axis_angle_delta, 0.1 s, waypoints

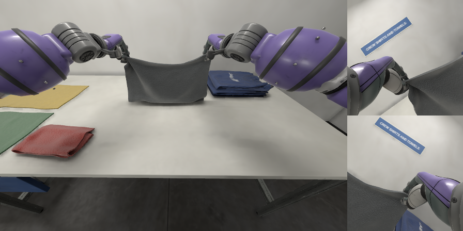R 757 -143 1035, 64 9 -76, 76 10 65, 0, tips 17 43 123, 21 57 125, 4 56 125, -12 53 122. L 758 208 1035, 64 -9 -77, -76 11 -64, 0, tips 14 -44 121, 21 -57 125, 4 -57 125, -13 -52 122. Base. Head 0 40. Camera 210 0 1168, 76 0 -65, 0 -100 0

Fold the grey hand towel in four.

right position: -2.7 0.0 -2.2; rotation: -0.04 -1.00 0.01 1.5; thumb: 0.1 1.5 -0.7; index: -0.1 -0.9 -0.3; middle: 0.1 -0.4 -0.2; ring: 0.0 0.1 0.0
left position: -2.8 0.0 -2.2; rotation: -0.12 -0.91 -0.41 1.8; thumb: 0.4 -1.1 -0.5; index: 0.0 1.0 -0.4; middle: 0.0 0.5 -0.2; ring: 0.0 -0.1 0.0
base: 0.0 0.0 0.0
head: -0.7 0.0
